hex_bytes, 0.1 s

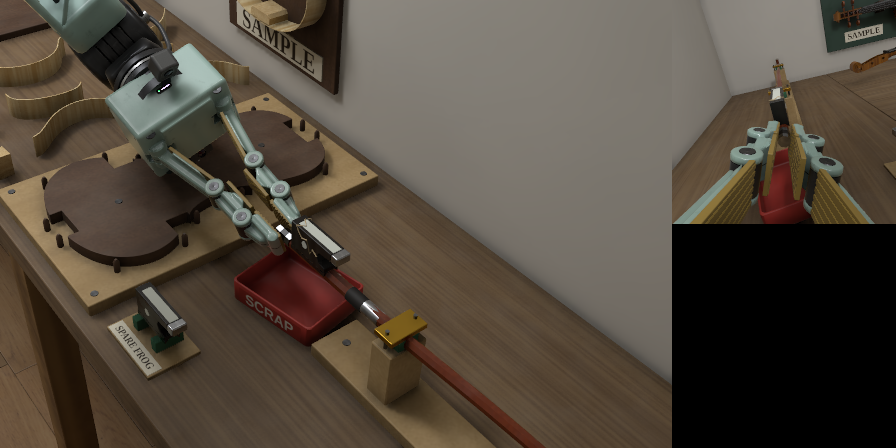R -33 580 693, 62 17 -77, -77 35 -54, 13. Camera 657, 3 64 77, 100 -5 0

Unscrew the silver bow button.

8008008007E8805617EE8
